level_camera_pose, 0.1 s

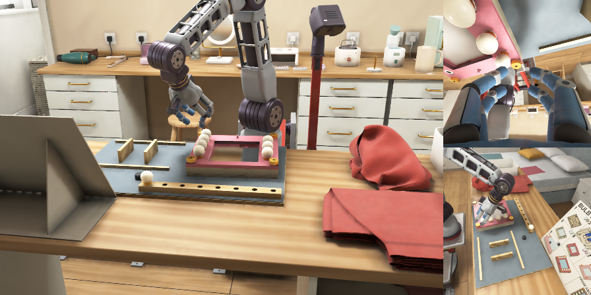R -83 394 1243, 26 83 50, -89 1 45, 35, tips 22 -22 147, 18 28 147, -18 28 147, -18 -28 146. Base. Camera 1314, -1 37 93, 100 2 0
R479598561526583550411501545035t500500500i500500500m500500500r500500500 B500500500

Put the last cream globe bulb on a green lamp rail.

R474596550518582554405500532038t497495500
